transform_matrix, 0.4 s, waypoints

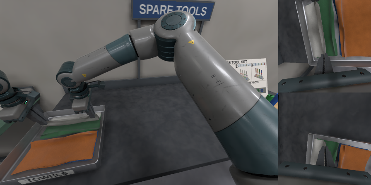R 578 143 69, 28 1 -96, -96 1 -28, 4. L 577 364 66, 28 -1 -96, -96 1 -28, 4. Base. Head -11 32. Camera 143 -15 449, 83 -17 -53, -20 -98 0
right matrix: -0.011 -0.961 0.275 0.578 -1.000 0.013 0.005 0.143 -0.009 -0.275 -0.961 0.069; gripper: 0.004
left matrix: -0.009 -0.961 0.278 0.577 -1.000 0.007 -0.007 0.364 0.005 -0.278 -0.961 0.066; gripper: 0.004
base: 0.000 0.000 0.000
head: -0.201 0.550

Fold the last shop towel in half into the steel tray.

right matrix: -0.012 -0.950 0.313 0.554 -1.000 0.014 0.007 0.142 -0.011 -0.313 -0.950 0.050; gripper: 0.006
left matrix: -0.009 -0.949 0.314 0.554 -1.000 0.007 -0.008 0.364 0.005 -0.314 -0.949 0.047; gripper: 0.005
